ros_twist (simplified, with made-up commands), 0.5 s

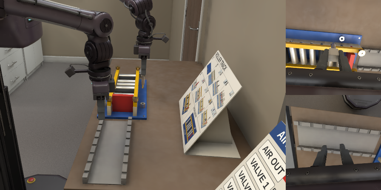R 436 -311 142, 0 0 -100, -20 98 0, 31. L 570 51 161, -1 1 -100, 0 -100 -1, 23. Base. Camera 565 -1103 573, 0 91 -42, 100 1 3

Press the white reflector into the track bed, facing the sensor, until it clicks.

right_twist: {linear: {x: 0.000, y: 0.000, z: 0.000}, angular: {x: 0.00, y: 0.00, z: 0.00}}
right_gripper: {position: 0.031}
left_twist: {linear: {x: 0.003, y: -0.067, z: -0.101}, angular: {x: 0.00, y: 0.00, z: 0.00}}
left_gripper: {position: 0.000}
cmd_vel: {linear: {x: 0.000, y: 0.000}, angular: {z: 0.000}}
